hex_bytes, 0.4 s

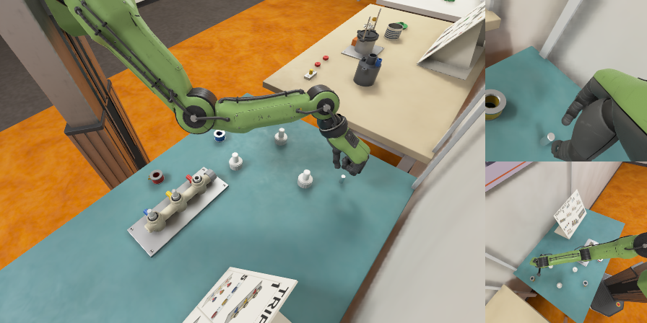R 261 572 435, 0 100 0, 85 0 -53, 13, tips 15 27 124, 15 67 126, 6 43 74, -10 40 66. Base. Camera 641, -3 77 63, 100 4 0

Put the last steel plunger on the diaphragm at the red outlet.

80C8238747FC7FA7DADDE800800800800800800800800800800800800800800800
